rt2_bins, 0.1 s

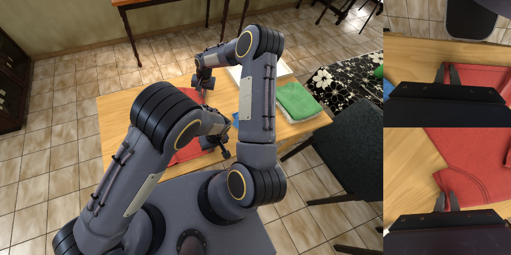R 568 -270 15, 0 0 -100, 53 85 0, 12. L 271 -197 15, 0 0 -100, 0 100 0, 12. Base. Camera 34 -23 726, 45 -16 -88, -33 -94 0

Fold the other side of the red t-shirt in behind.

0 128 129 128 128 128 128 234 128 129 128 128 128 128 233 128 128 128
